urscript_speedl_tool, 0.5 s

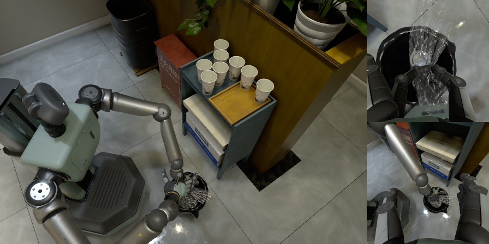R -33 1093 401, 15 59 79, 97 7 -23, 126, tips 0 -75 145, 23 74 147, 0 74 147, -23 74 147. L 20 1535 461, 32 93 -17, -26 -9 -96, 0, tips 0 14 146, 23 -104 128, 0 -2 142, -23 -104 128. Camera 1859, -1 85 53, 100 1 0

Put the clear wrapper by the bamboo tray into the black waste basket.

speedl(in_tool([0.000, 0.000, 0.000, 0.00, 0.00, 0.00]), a=5) # right
rq_move(0) # right
set_thumb([0.000, 0.000, 0.000]) # right
set_index([0.000, 0.000, 0.000]) # right
set_middle([0.000, 0.000, 0.000]) # right
set_ring([0.000, 0.000, 0.000]) # right
speedl(in_tool([-0.063, -0.002, 0.125, 0.00, 0.00, 0.00]), a=5) # left
rq_move(255) # left
set_thumb([0.000, 0.000, 0.000]) # left
set_index([0.000, 0.000, 0.000]) # left
set_middle([0.000, 0.000, 0.000]) # left
set_ring([0.000, 0.000, 0.000]) # left
